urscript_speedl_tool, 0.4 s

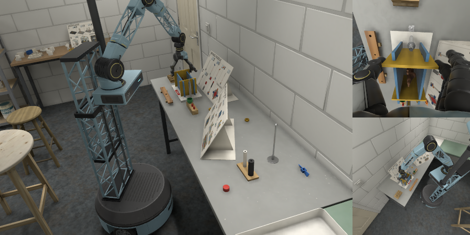R -50 884 2142, 0 100 0, 97 0 25, 126, tips 0 -78 176, 30 95 176, 0 71 178, -30 108 170. Base. Camera 1034, -6 52 85, 99 11 0

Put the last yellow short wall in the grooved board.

speedl(in_tool([-0.001, 0.000, 0.033, 0.00, 0.00, 0.00]), a=5)
rq_move(70)
set_thumb([0.000, 0.000, 0.000])
set_index([0.000, 0.000, 0.000])
set_middle([0.000, 0.000, 0.000])
set_ring([0.000, 0.000, 0.000])
set_base([0.000, 0.000, 0.000])
